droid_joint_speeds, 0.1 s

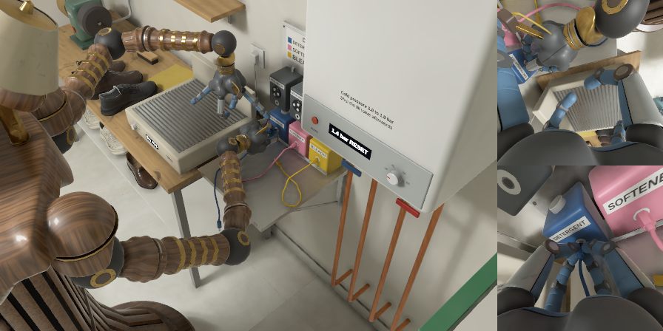R joints -4 50 -69 76 -11 -53 -123, 841 310 914, 85 38 -38, -30 -26 -92, 9, tips 0 -13 178, 15 3 179, 1 15 179, -13 -1 178. L joints 57 94 -84 103 -85 95 -92, 676 323 1072, 0 0 -100, -75 -66 0, 28, tips 0 23 163, 146 0 157, 0 -24 163, -145 0 159. Torso joints 307. Base. Camera 144 -917 2115, 31 64 -70, 88 -47 -4

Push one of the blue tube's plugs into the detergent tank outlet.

[-0.07, 0.08, 0.03, -0.19, 0.07, 0.11, 0.00, 1.00, 0.000, 0.031, -0.036, -0.036, -0.003, -0.055, -0.001, -0.040, -0.055, 0.040, 0.000, -0.055, -0.01, 0.00, -0.01, -0.02, 0.00, 0.00, -0.01, 0.86, 0.000, 0.000, 0.000, 0.000, 0.000, 0.000, 0.000, 0.000, 0.000, 0.000, 0.000, 0.000, 0.000, 0.000, 0.000, 0.00]
